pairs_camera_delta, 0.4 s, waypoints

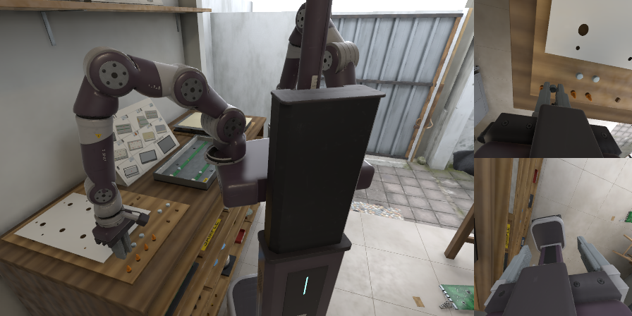R 199 -76 1104, 1 87 50, 98 -11 16, 94. L -324 266 708, 1 87 50, 31 -48 82, 14. Base. Camera 637, -1 -87 -50

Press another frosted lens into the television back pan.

R: position x=+0 y=+0 z=+1 rotation rx=-0.1 ry=+0.0 rz=+0.1 | L: position x=+23 y=-104 z=+124 rotation rx=+0.3 ry=+0.2 rz=-0.3 grip=-14 | base forward=+0 left=+0 turn_left=+0.0
